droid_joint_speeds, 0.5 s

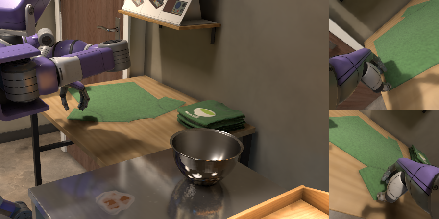R joints 130 -4 -99 123 63 -105 133, 356 104 48, 0 0 -100, 99 -13 0, 33, tips 15 23 124, 21 71 125, 4 71 125, -12 72 122. L joints 32 68 14 113 67 -72 10, 483 403 47, 0 0 -100, -99 12 0, 34, tips 15 -22 124, 21 -71 125, 4 -71 125, -12 -72 122. Torso joints 306. Base. Camera -237 -1280 628, 55 75 -36, 82 -58 5

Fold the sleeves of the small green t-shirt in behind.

[-0.05, 0.00, 0.00, 0.01, -0.06, -0.02, -0.01, 0.65, 0.000, 0.000, 0.000, 0.000, 0.000, 0.000, 0.000, 0.000, 0.000, 0.000, 0.000, 0.000, -0.01, -0.01, -0.01, 0.00, -0.01, 0.01, -0.01, 0.65, 0.000, 0.000, 0.000, 0.000, 0.000, 0.000, 0.000, 0.000, 0.000, 0.000, 0.000, 0.000, 0.002, 0.000, 0.000, 0.000]
